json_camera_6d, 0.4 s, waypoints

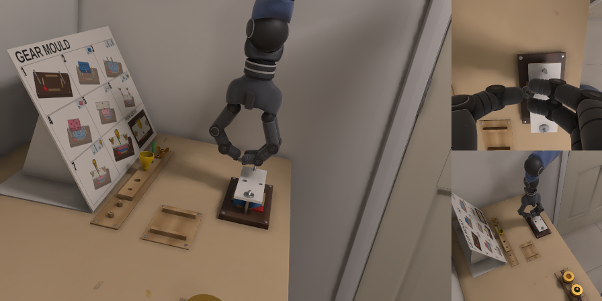R 33 18 879, -17 91 37, 95 25 -18, 5, tips 0 -16 160, 15 11 161, -15 12 161. Base. Camera 1243, 16 -91 -38
{"arm": {"position": [0.033, 0.018, 0.879], "rotation": [0.256, -0.325, 0.911, 0.952, 0.248, -0.179], "gripper": 0.005, "thumb": [0.000, -0.016, 0.160], "index": [0.015, 0.011, 0.161], "middle": [-0.015, 0.012, 0.161]}, "base": [0.000, 0.000, 0.000]}

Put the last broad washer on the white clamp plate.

{"arm": {"position": [0.063, 0.022, 0.900], "rotation": [0.160, -0.355, 0.921, 0.974, 0.209, -0.089], "gripper": 0.000, "thumb": [0.000, -0.011, 0.157], "index": [0.015, 0.008, 0.159], "middle": [-0.015, 0.008, 0.159]}, "base": [0.000, 0.000, 0.000]}
